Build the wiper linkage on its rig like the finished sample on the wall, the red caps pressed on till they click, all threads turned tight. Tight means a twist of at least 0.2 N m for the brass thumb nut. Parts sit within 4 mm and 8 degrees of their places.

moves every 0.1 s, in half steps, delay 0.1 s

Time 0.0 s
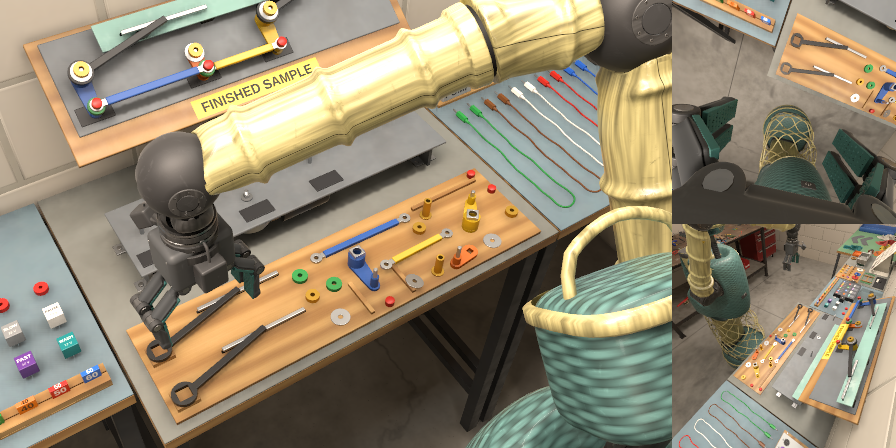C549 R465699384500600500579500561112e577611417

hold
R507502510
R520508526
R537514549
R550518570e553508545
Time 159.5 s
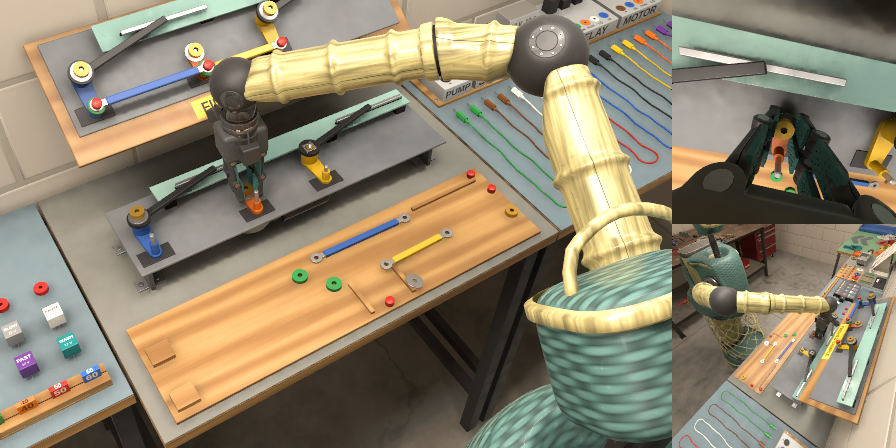C549 R465756494501600500590499543022e580668476

R499500498500532500500
R499500498500534500500
R499500498500532500500e498494496
R499500498500520500500
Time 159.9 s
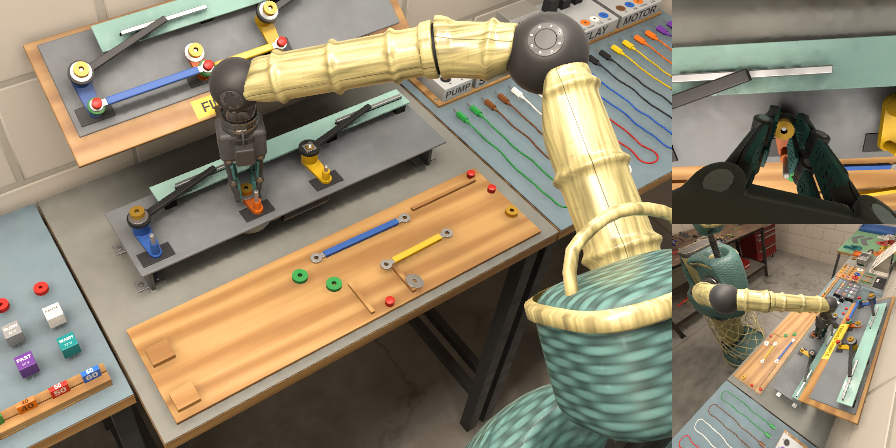C549 R465756494501600500598499520022e579666475

hold
hold
R499500498500502500513
hold
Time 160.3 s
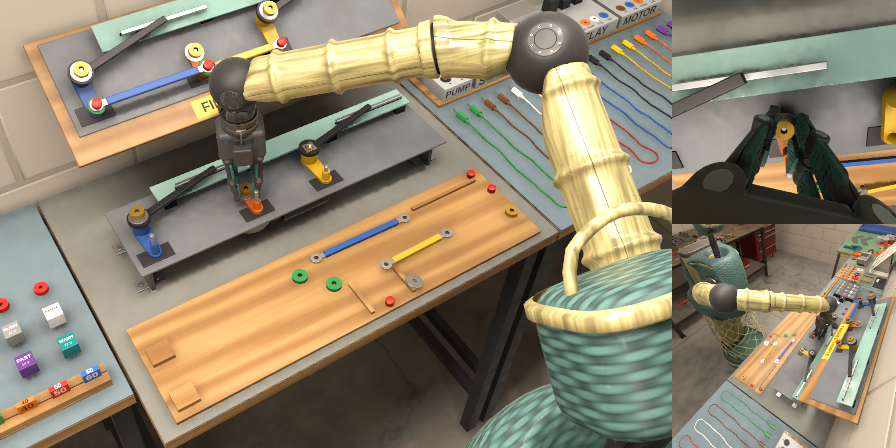C549 R465756494501600500599499515021e579666475

hold
R500498500
hold
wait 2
R500478500
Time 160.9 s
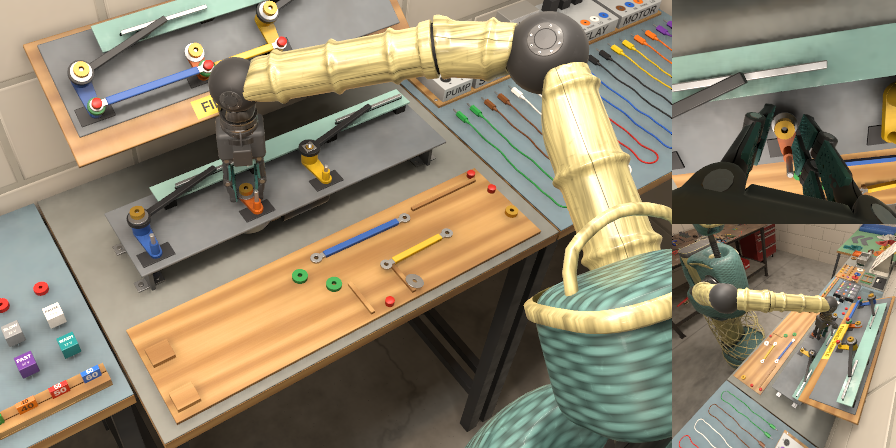C549 R465756493501600500599499514035e579665475

R500456500
R503444497
R510446493500502500510e519480494
R534460487500508500500
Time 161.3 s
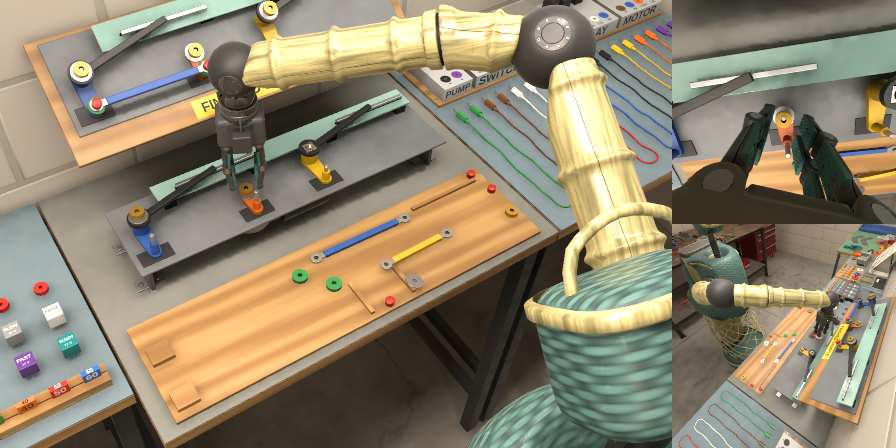C549 R465747493501600500599499514035e580662473

R562478477500514500500
R584488467502522499500e580464498
R597496462502530499500e590464495
R600502460502536499500e592464490
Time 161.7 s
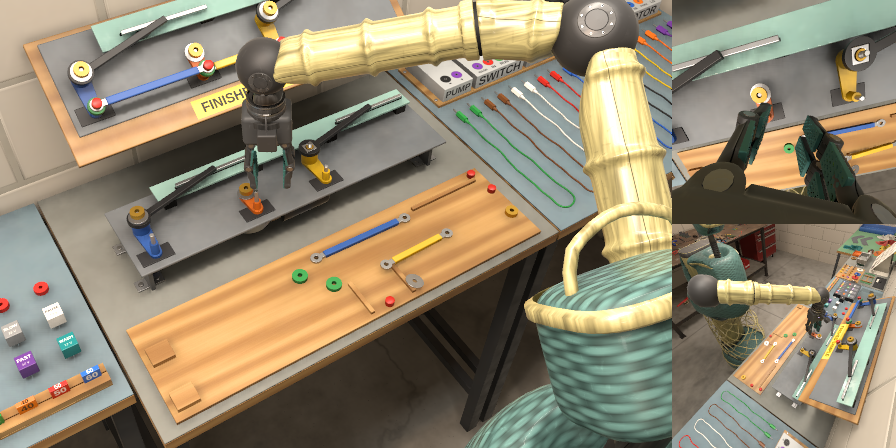C549 R480743488501600501600499501045e593655472

R602506459501538497500e588468485
R602506459503542497500e584468483
R602508459503544497500e583470481
R602512459503544497500e580472478
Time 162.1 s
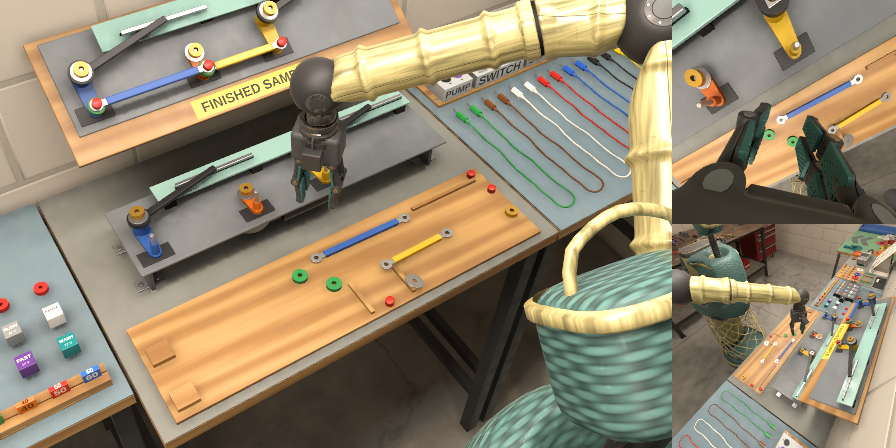C549 R501744479502600504596499472045e612648469

R601516462503544497500e577476477
R599520463501546497500e575480476
R597526462501544497500e571486477
R591532464503540497500e564492481
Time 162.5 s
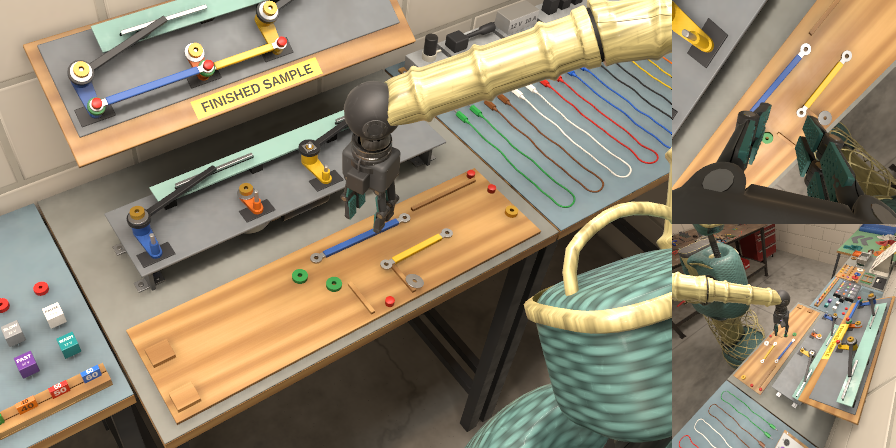C549 R523748470504600504581499442045e630643464

R584538467503536497500e556496484
R572546470501530497500e541500489
R559552476502526499500e528504494
R545558482502522499500e512508503
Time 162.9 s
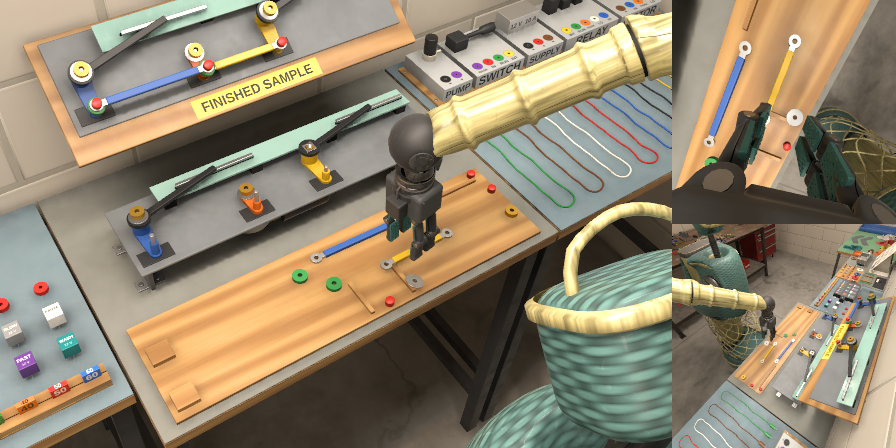C549 R541757463507600505564500423045e642642460

R531560486501518497500e495510509
R518556492501510497500e483510512
R507544497500506500500e481510513
R501524497500502500500e489506509
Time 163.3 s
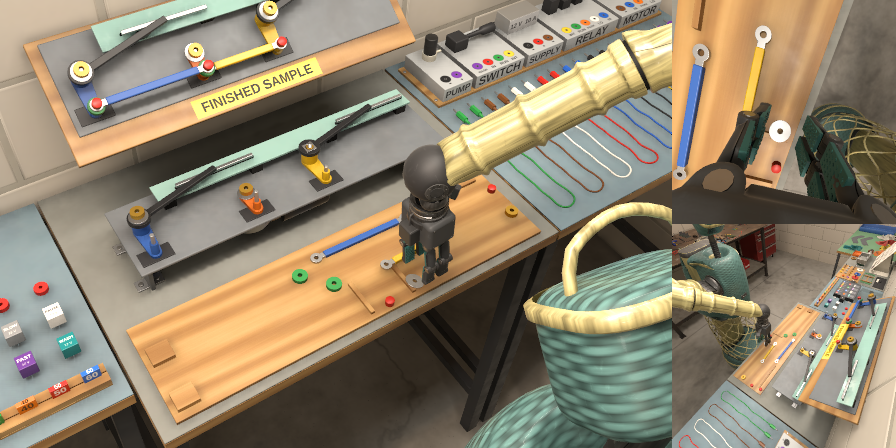C549 R547769461508600505555500417045e643644462

Re495502502
hold
R500498500
hold
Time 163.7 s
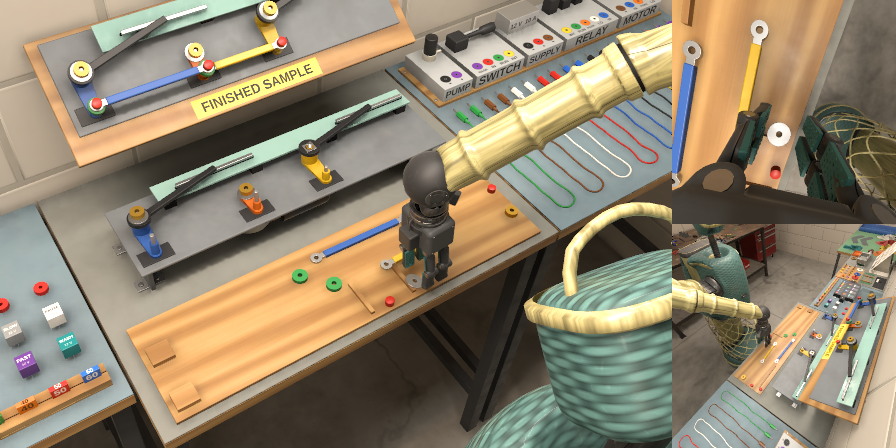C549 R547771461508600505555500416045e641644463

hold
hold
R501510502
R502520504
R502522504
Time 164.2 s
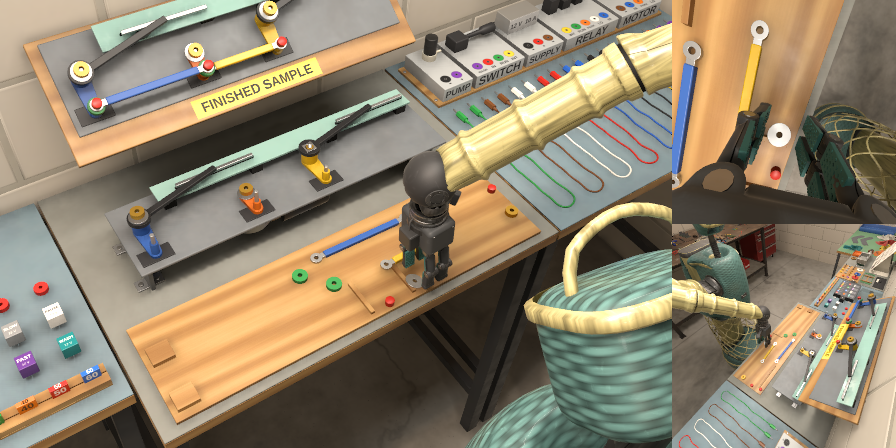C549 R547772461508600505555500416045e641645463

R500518500
hold
R500502500
hold
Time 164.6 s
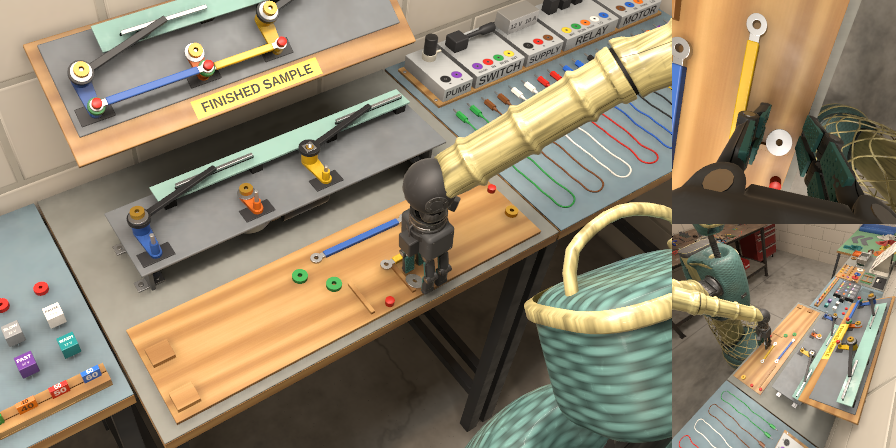C549 R547776462508600505555500416045e639646464

R500500500500500500486
hold
hold
hold
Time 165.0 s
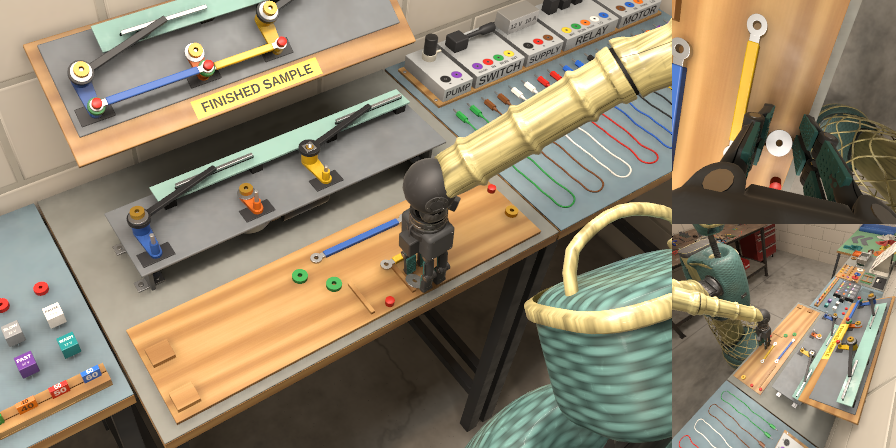C549 R547776462508600505555500416034e639646464

hold
R499500498500500500497
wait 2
R500478500e511498495
R498454501499500498493e523490488
R493434505501498497500e522480480
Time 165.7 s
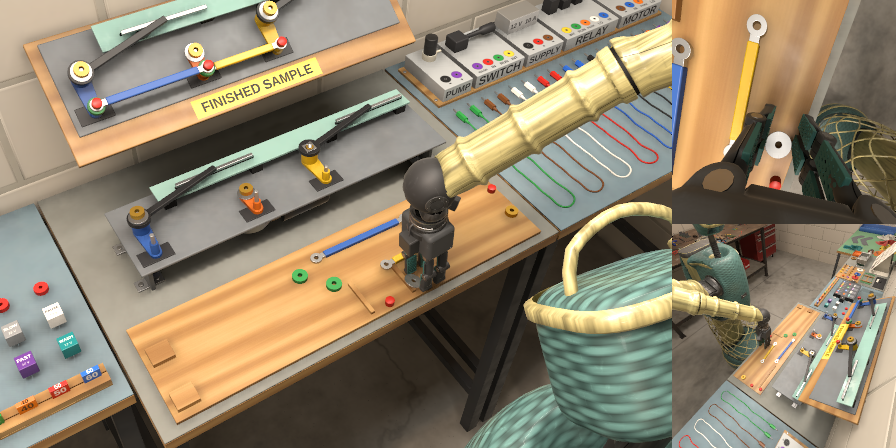C549 R547774462508600505555500416033e640645464

R488424512503496497500e515476476
R481426521505494496500e504474479
R472430530505492496500e490476483
R465440540504492494500e475480489
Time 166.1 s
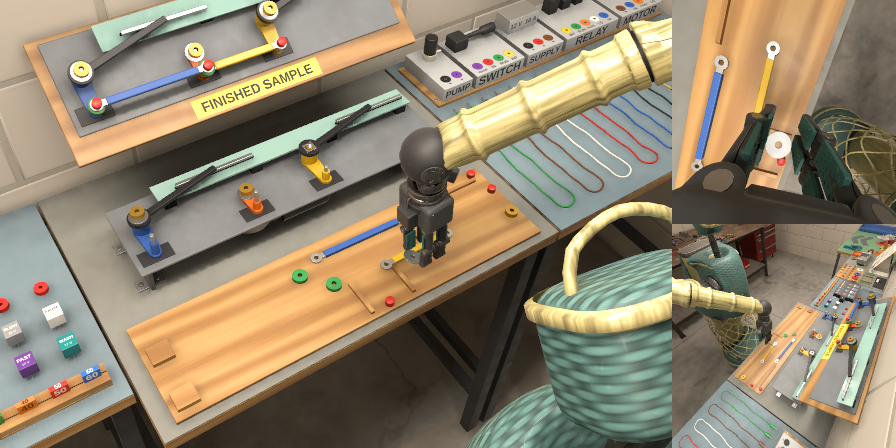C549 R545759465510599507557500418033e644641459

R456444548506490493500e462482493
R449452558508490492500e449482498
R441458565508488492500e439486501
R436466572509486491500e430492505
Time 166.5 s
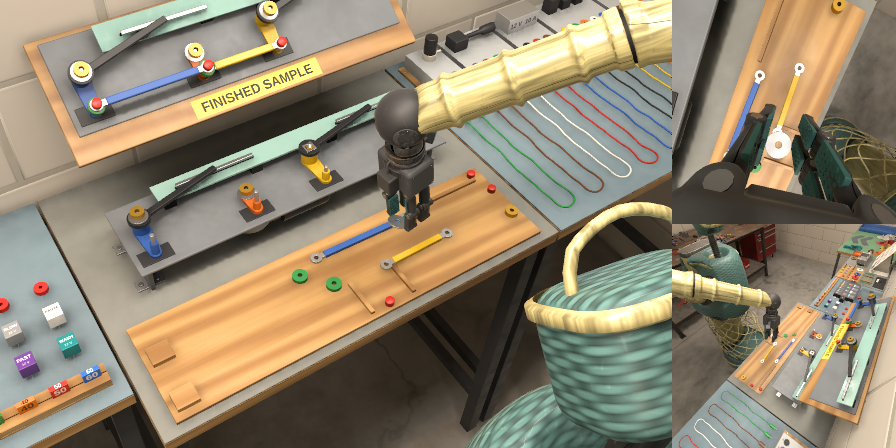C549 R536746475514598511563500422033e636637458

R431470576510486493500e424496507
R428476580510486493500e421500509
R429482582509486491500e417506510
R429490582509486491500e417512510
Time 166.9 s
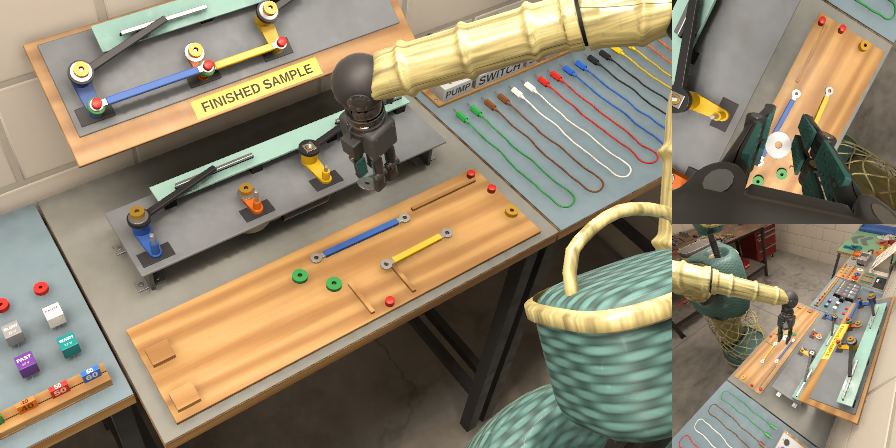C549 R522740492518597518571500429033e620636459

R429492582510486493500e418516512
R429496582511488495500e420522511
R431500581509488496500e420526511
R439510569507492497500e431530513
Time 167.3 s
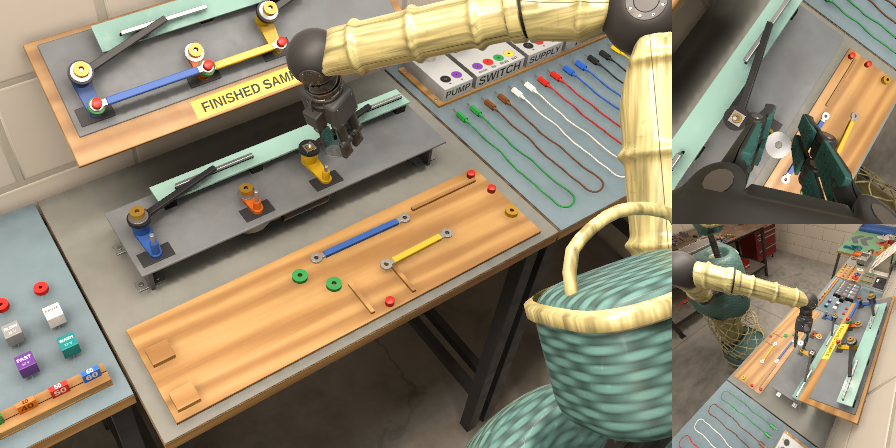C549 R506738510522594526577500436033e602640462

R454516553505494498500
R474520531
R490518511
R500516500
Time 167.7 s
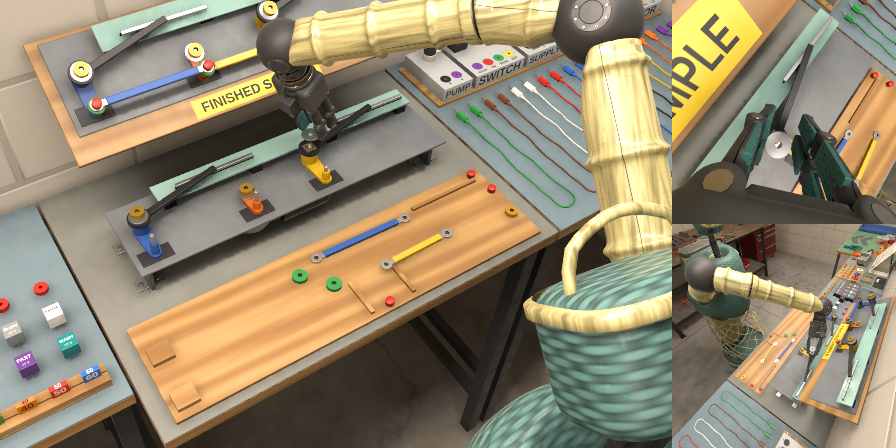C549 R496741521523593529580499440033e589645465

R502514499
hold
hold
hold
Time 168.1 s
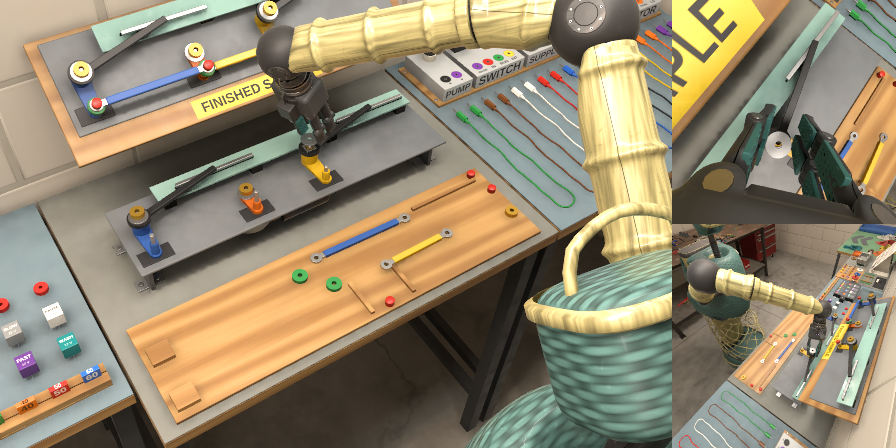C549 R496744522523593530580500440033e588646465

hold
R499500498
hold
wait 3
R500500500
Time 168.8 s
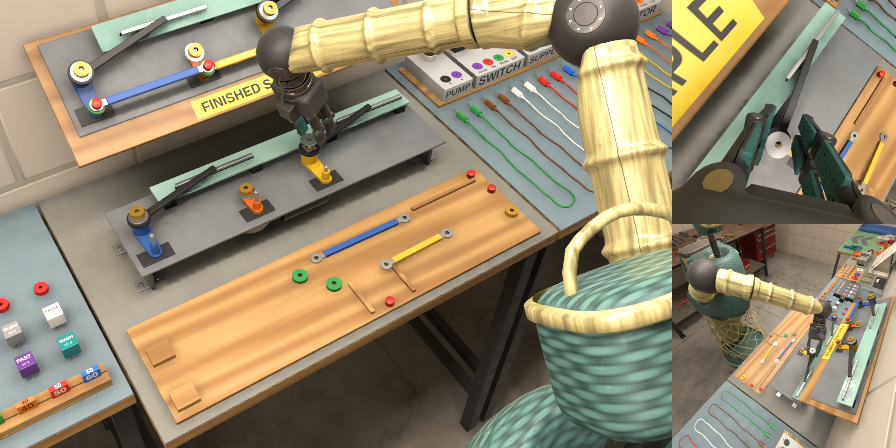C549 R496744522523593530580500440033e588646465

R502502499
R502504499
R500508500
R500508500
R500508500
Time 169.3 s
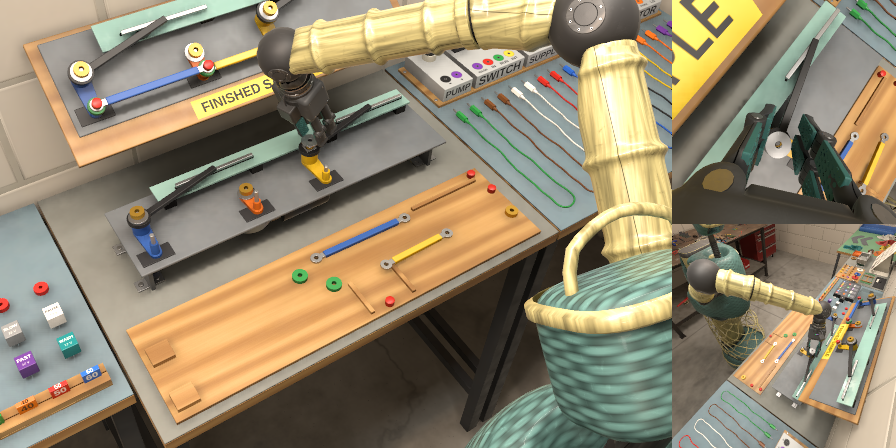C549 R496745522523593530580500440033e588647465

R499508498
R499510498
R500510500e501508506
R500506500e503508507
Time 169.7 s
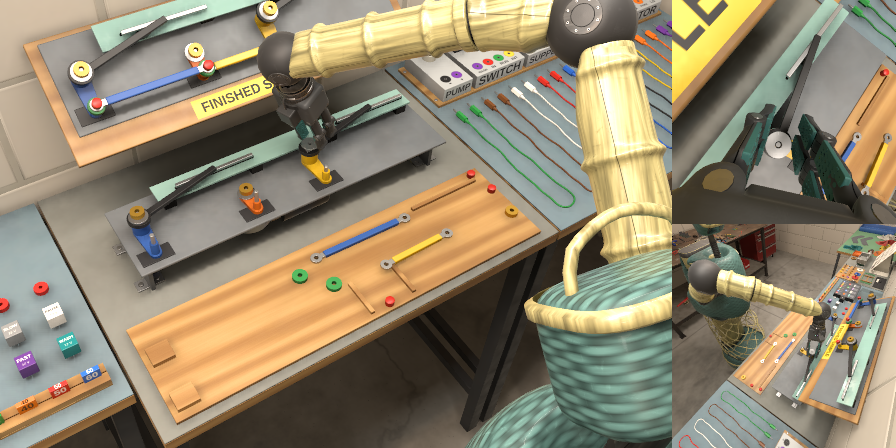C549 R496747522523593530580500440033e588647466

R500502500
hold
hold
R499500498500500500510
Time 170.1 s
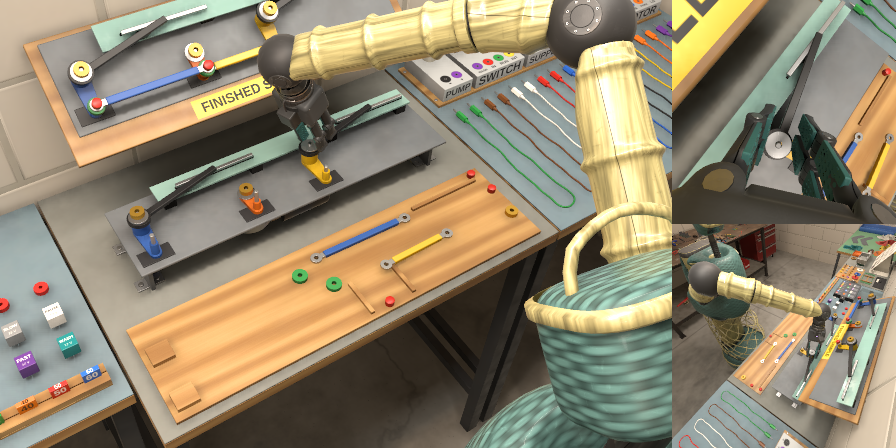C549 R496748522523593530580500440033e588648467

R500500500500500500508
hold
hold
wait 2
R501482497
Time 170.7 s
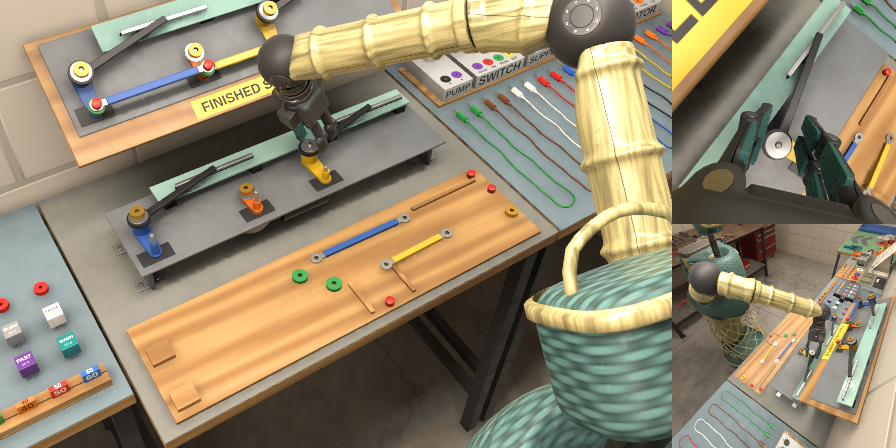C549 R496748522523593530580500440041e588648467

R507468497500500500497
R532468493498492501500
R561478489496484500500e576486504
R588488485493474499500e606490508
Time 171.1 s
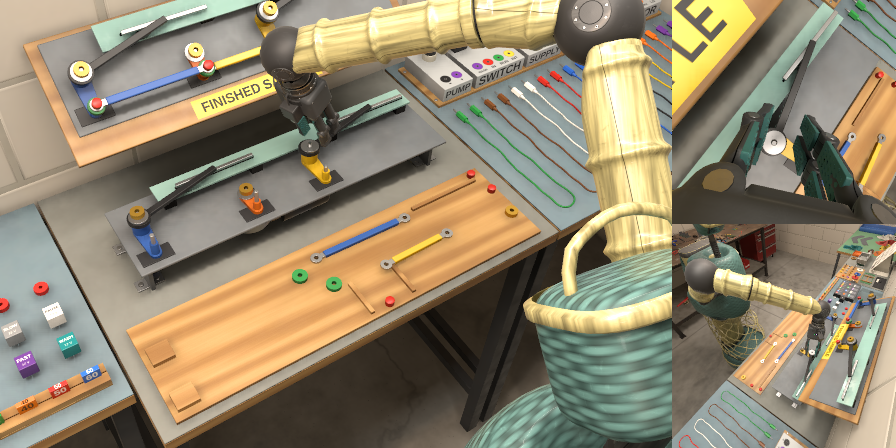C549 R499743521522593530581500442038e592645465

R602496483490464498500e623496507
R605500480488458497500e634506506
R605502480488452497500e638518507
R605504480485448496500e640528504
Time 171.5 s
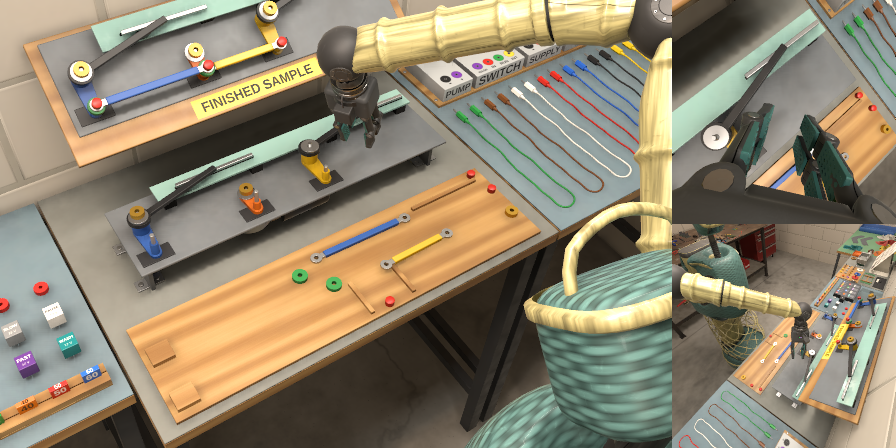C549 R520742517515595529593496464038e618644466

R605506480485446496500e641542501
R607508479485444496500e641552497
R607512479485442496500e636560492
R605514480482442495500e630570488
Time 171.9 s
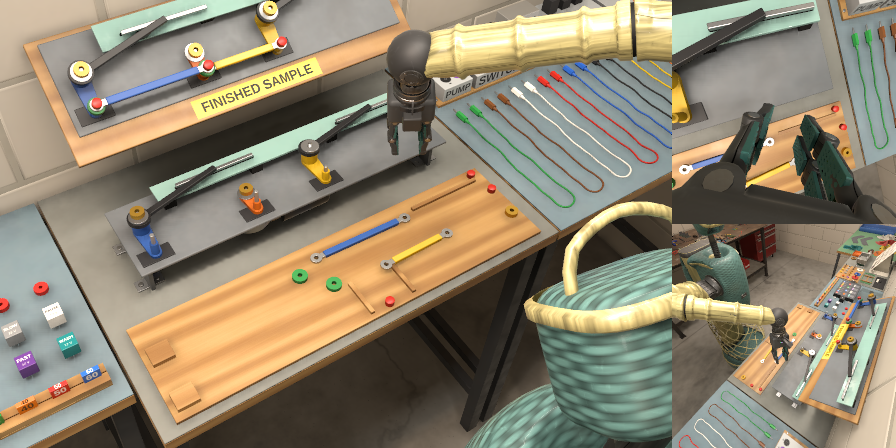C549 R543743513506597524600492505038e650653466

R603516481484444494500e622580485
R604520483485444496500
R603526481485446496500
R599532481485450496500
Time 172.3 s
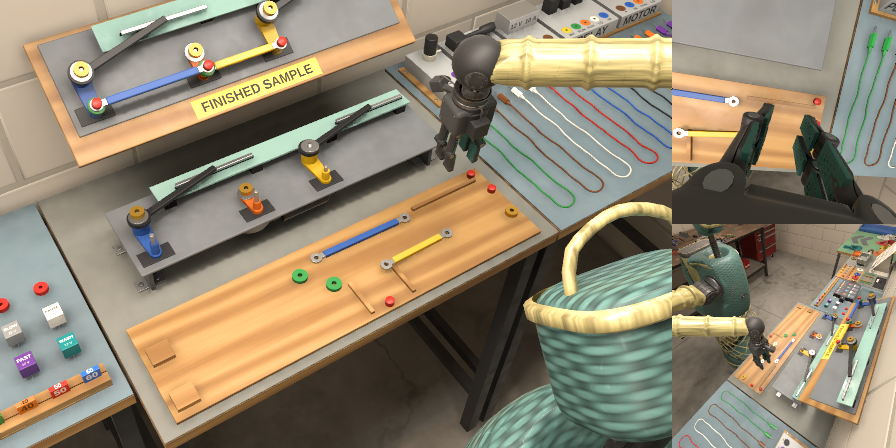C549 R565747508500599514588493547038e678670462

R591538484487454495500e587606479
R579542487489462494500e572622486
R569548487491468495500e557622486
R555556491492474497500e540604487
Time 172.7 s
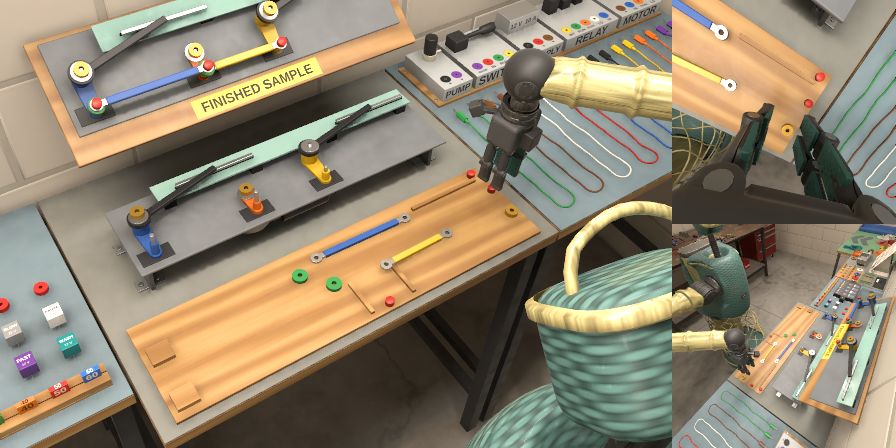C549 R585754504498600505567497575038e698694457

R539556494494480496500e527566488
R522554495497486497500e512534493
R507542497e502518499
R499522498499498498500
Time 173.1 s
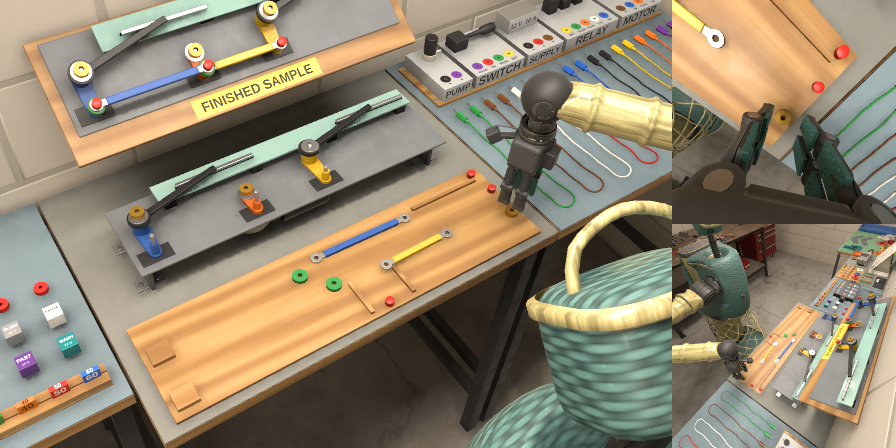C549 R594767503499600500554500584038e705711454

R499506498
hold
hold
hold
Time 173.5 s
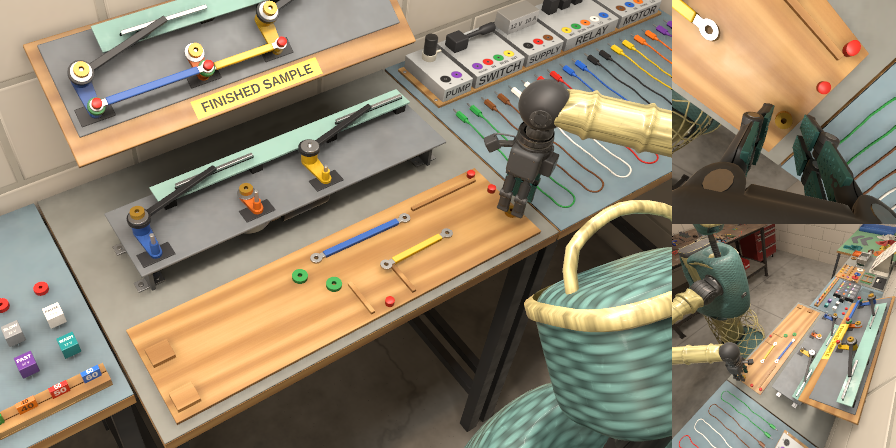C549 R594770503500600500553500585038e705711455

hold
hold
hold
R497514499e498508501
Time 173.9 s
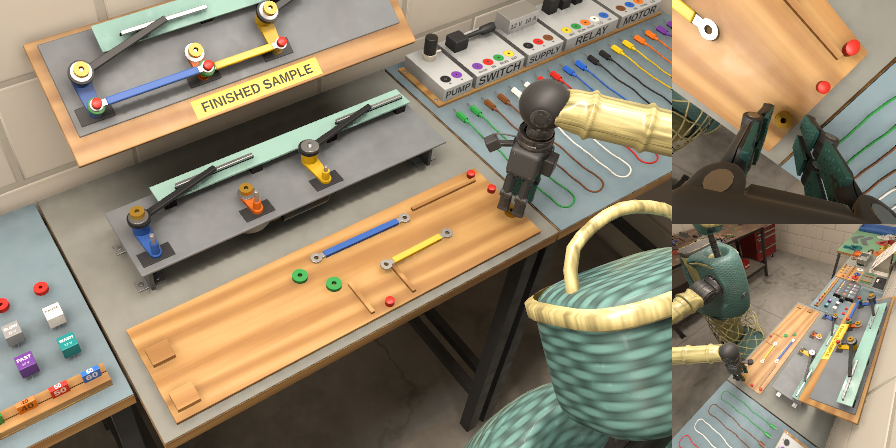C549 R594770503500600500553500585038e705711455

R493528499e495510504
R493530499e495506504
R497522499
R499514498
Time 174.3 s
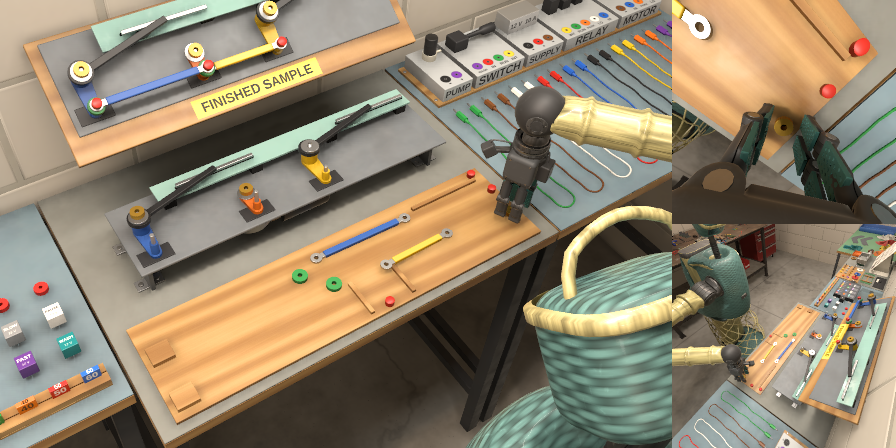C549 R593774503500600500553500585038e704712455

R499504498
hold
R499498498500500500462
hold
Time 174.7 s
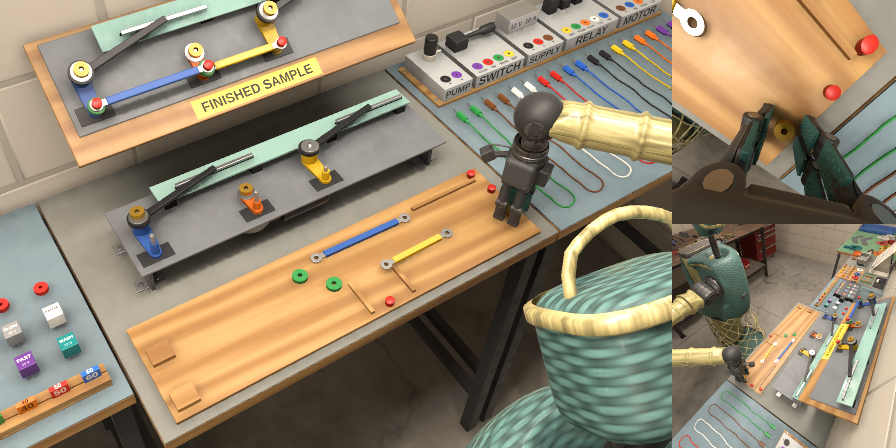C549 R593776503500600500553500585038e704713455

hold
hold
hold
hold
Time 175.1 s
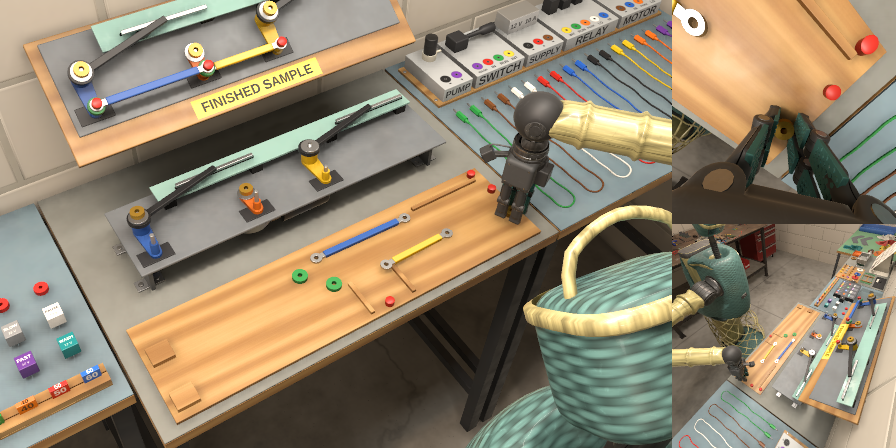C549 R593776503500600500553500585021e704713455

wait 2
R497478499
R497456499
R491438500502498499500
R483434501500496500500
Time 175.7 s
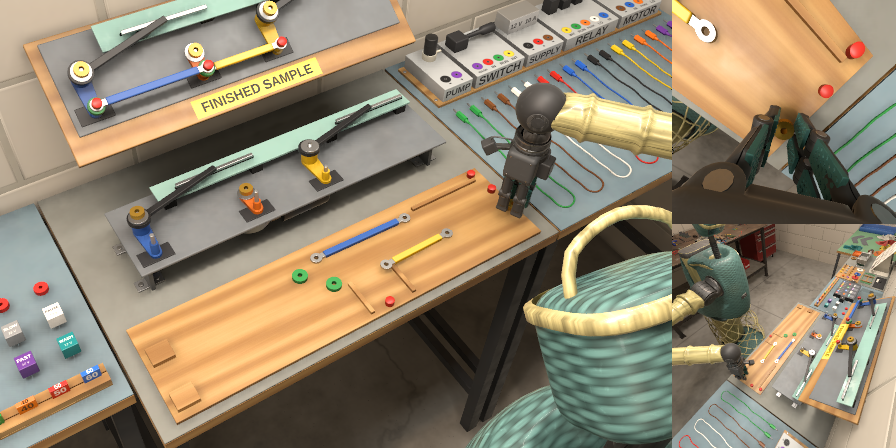C549 R593770503500600500553500585021e704712455

R471432504500496500500
R459436505500496500500
R444442507500494500500
R432448508500492500500
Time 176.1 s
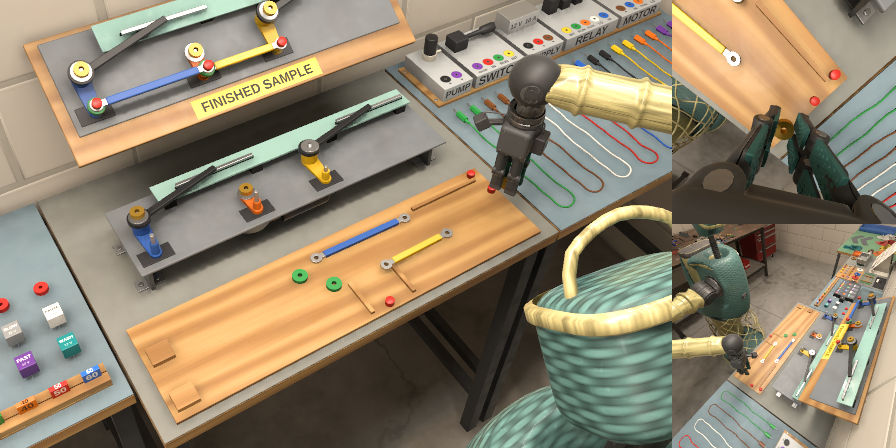C549 R586756504500600500550500587021e699701458

R422452511500492500500
R413458512500490500500e422424530
R405464512500490500500e413428530
R401470513501490502500e407436528
